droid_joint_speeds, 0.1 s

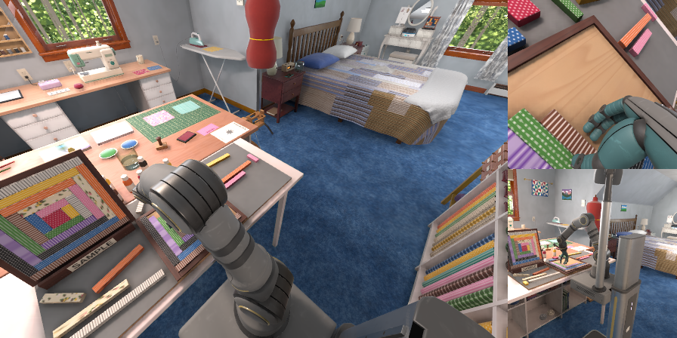R joints -19 23 -13 110 -10 51 105, 449 30 47, -1 40 -91, -3 -91 -40, 27, tips 12 20 104, 20 60 105, 5 59 105. Torso joints 553. Base. Camera -4 99 670, 49 -52 -70, -73 -69 0

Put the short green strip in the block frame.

[-0.04, 0.12, -0.08, -0.32, -0.22, 0.24, 0.00, 0.66, 0.000, 0.000, 0.000, 0.000, 0.000, 0.000, 0.000, 0.000, 0.000, 0.000, 0.000, 0.000, 0.00]
